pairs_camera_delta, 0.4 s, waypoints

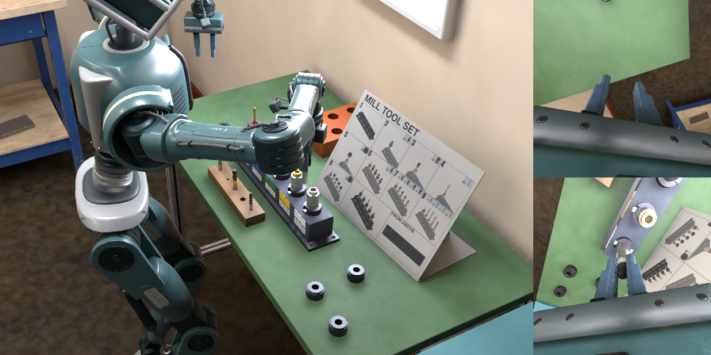R 92 -33 1656, 0 79 61, 34 -57 75, 13. L -184 -379 2101, -1 79 61, -100 -6 7, 34. Base. Camera 2014, 0 -79 -61

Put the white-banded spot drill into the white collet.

R: position x=+20 y=+10 z=-5 rotation rx=-0.2 ry=+0.1 rz=-0.2 grip=-13 | L: position x=+0 y=+0 z=+0 rotation rx=-0.1 ry=+0.0 rz=+0.0
